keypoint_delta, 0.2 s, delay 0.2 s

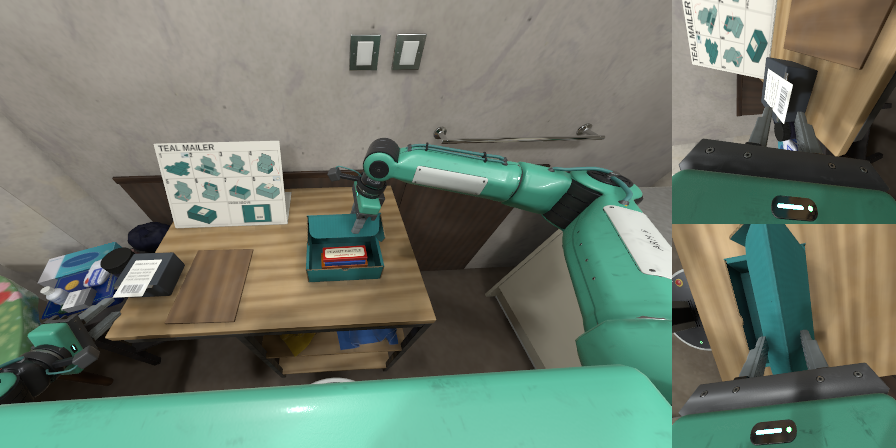R 54 467 428, -21 98 3, -6 -4 100, 45. L -543 539 206, -5 44 90, 3 90 -44, 32. Base. Camera 646, 0 74 67, 100 0 0

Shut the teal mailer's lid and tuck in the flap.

R502518474498504526499494516 L500500500500500500500500500 B500500500
